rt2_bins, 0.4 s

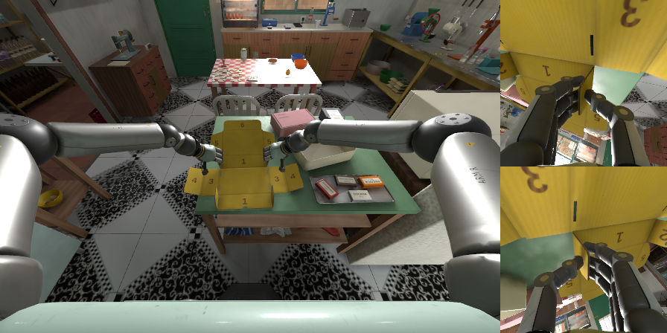R 707 -91 71, 44 39 -81, -23 92 32, 0, tips 0 -8 144, 23 7 146, 0 7 146, -23 7 147. L 697 155 70, 47 -34 -81, 13 94 -32, 0, tips 0 9 144, 23 -6 146, 0 -6 147, -23 -7 146. Base. Head 0 49. Camera 134 1 660, 66 0 -75, 0 -100 0

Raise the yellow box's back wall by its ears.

0 114 128 125 131 75 128 255 128 128 128 128 128 128 128 128 128 128 128 128 114 128 125 130 73 127 255 128 128 128 128 128 128 128 128 128 128 128 128 128 128 128 128 128
